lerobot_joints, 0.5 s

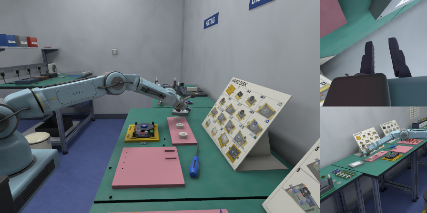R joints 51 76 -8 40 38 9 172, 579 -704 876, 52 -67 -53, 85 34 40, 24. Torso joints 506. Base. Camera -508 -496 1219, 96 -3 -29, -3 -100 0
{"j1.pos": 51.4, "j2.pos": 75.5, "j3.pos": -8.1, "j4.pos": 40.2, "j5.pos": 37.8, "j6.pos": 9.0, "j7.pos": 172.1, "grip.pos": 33, "t1.pos": 505.7, "forward.pos": 0.0, "left.pos": 0.0, "turn_left.pos": 0.0}

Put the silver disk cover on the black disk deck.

{"j1.pos": 50.0, "j2.pos": 81.5, "j3.pos": -16.1, "j4.pos": 30.9, "j5.pos": 44.2, "j6.pos": 12.7, "j7.pos": 173.7, "grip.pos": 33, "t1.pos": 505.7, "forward.pos": 0.0, "left.pos": 0.0, "turn_left.pos": 0.0}
